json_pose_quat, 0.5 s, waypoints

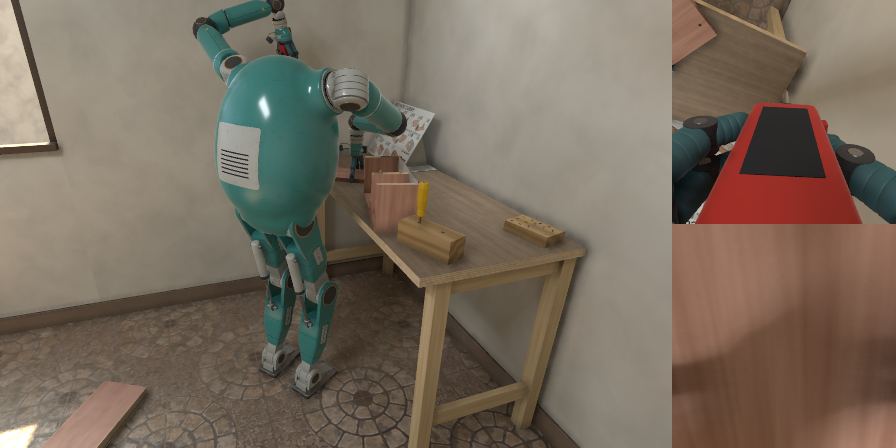R 470 21 773, 1 0 -100, 93 36 0, 126, tips 0 -81 142, 12 82 142, -12 81 142. L 421 351 1230, 31 3 -95, 21 97 10, 35, tips 0 26 144, 12 -26 146, -12 -26 146. Base. Camera -1020 -940 1325, 74 53 -41, 58 -81 1
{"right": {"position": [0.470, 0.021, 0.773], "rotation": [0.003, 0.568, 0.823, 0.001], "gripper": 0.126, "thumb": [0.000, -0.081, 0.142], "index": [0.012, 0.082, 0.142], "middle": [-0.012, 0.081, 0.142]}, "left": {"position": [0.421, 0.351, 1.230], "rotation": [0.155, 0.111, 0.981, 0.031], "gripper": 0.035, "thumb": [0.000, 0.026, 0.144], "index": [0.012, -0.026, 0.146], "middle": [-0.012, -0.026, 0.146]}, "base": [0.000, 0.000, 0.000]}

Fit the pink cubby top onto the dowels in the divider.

{"right": {"position": [0.447, 0.039, 0.769], "rotation": [0.000, 0.566, 0.825, -0.001], "thumb": [0.000, -0.067, 0.147], "index": [0.012, 0.070, 0.147], "middle": [-0.012, 0.068, 0.147]}, "left": {"position": [0.421, 0.352, 1.232], "rotation": [0.152, 0.117, 0.981, 0.030], "gripper": 0.020, "thumb": [0.000, -0.019, 0.117], "index": [0.012, 0.012, 0.129], "middle": [-0.012, 0.012, 0.129]}, "base": [0.001, 0.000, -0.001]}
